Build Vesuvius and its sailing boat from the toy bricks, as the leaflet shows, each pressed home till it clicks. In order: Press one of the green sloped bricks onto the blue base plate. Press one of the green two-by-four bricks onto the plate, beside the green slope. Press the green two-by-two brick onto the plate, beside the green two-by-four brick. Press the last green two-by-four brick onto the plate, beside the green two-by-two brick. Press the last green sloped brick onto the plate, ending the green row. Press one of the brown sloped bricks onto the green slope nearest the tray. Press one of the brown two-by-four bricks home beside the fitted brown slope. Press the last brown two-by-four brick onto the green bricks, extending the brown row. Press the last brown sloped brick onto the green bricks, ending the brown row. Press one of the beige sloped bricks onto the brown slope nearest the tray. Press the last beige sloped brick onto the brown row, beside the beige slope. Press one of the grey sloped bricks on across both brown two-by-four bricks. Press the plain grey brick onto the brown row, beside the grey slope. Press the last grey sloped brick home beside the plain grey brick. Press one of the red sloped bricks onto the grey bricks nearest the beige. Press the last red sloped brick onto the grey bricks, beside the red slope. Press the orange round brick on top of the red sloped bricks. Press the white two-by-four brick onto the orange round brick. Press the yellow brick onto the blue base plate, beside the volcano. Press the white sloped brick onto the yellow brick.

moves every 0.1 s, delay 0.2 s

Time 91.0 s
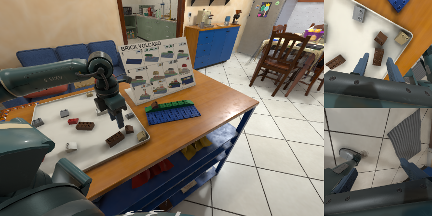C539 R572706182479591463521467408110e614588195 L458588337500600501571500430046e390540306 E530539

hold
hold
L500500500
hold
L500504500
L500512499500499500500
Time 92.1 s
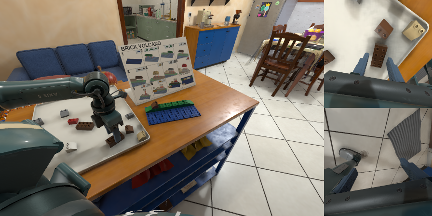C539 R572706182479591463521467408110e614588194 L455602333500600500574500432046e387541301 E530539

hold
hold
hold
L500500500500500500460
L500500500500500500460
L500500500500500500460
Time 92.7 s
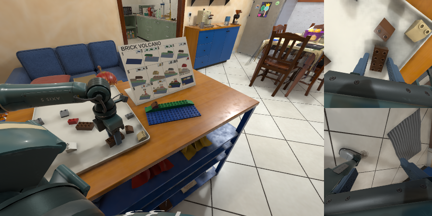C539 R572706182479591463521467408110e614588194 L455604333500600500574500432042e387541301 E530539

L500500500500500500467
hold
hold
L500493500
L500482500
L505468505500502500500
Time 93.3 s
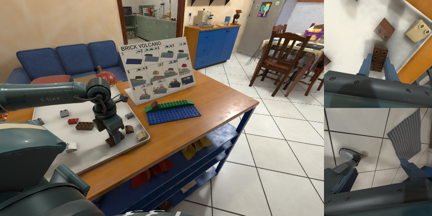C539 R572706182479591463521467408110e614588194 L455604333500600500574500432031e387541301 E530539

L513457513500505500500
L524459525500509500500
Re500500500 L536472538500512500500e535490543
L545485547500515500500
L548493551501517500500
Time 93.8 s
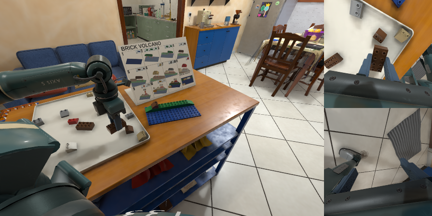C539 R572706182479591463521467408110e614588195 L462586340501600500567500426031e395539313 E530539

L548500549501518500500
L549502550502518499500
L548503549502517499500e555494528
L544505546502514499500
L538508540502511499500
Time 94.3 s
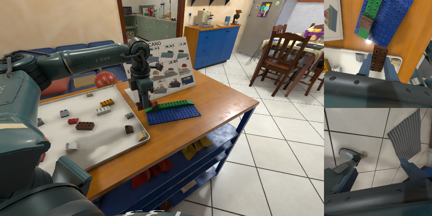C539 R572706182479591463521467408110e614588194 L487583366501600500541500409031e423535333 E530539

L530514532501508500500
L521516523501505500500
L511517513
L504514506501501499500
hold
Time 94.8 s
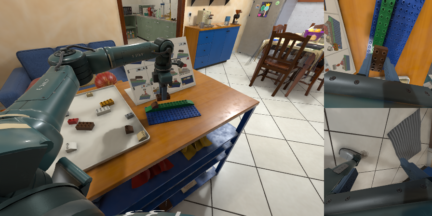C539 R572706182479591463521467408110e614587194 L503588382501600501527501404031e441536338 E530539

hold
L500500500
hold
L500502500
L501504500
L501507500
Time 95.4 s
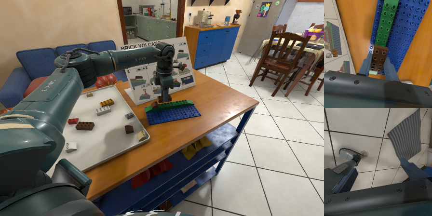C539 R572706182479591463521467408110e614587194 L504591383502600502526501404031e442537338 E530539

L500510500
L499511500
L498510500
L498508499
L499506499
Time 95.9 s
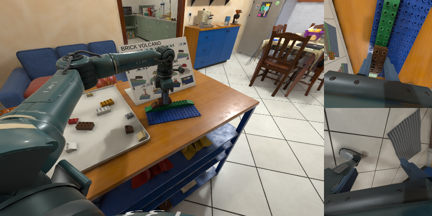C539 R572706182479591463521467408110e614587194 L504595383502600502526501404031e442539338 E530539

L499505500
hold
hold
L500507500
L500511500
L500516500
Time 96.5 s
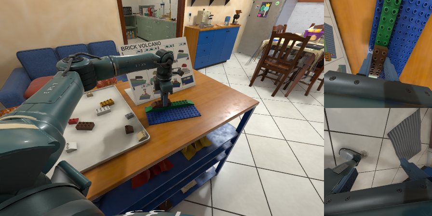C539 R572706182479591463521467408110e614588195 L503597383502600502526501404031e441540339 E530539

L500520500
hold
hold
L499514500
L499510500
L499507500
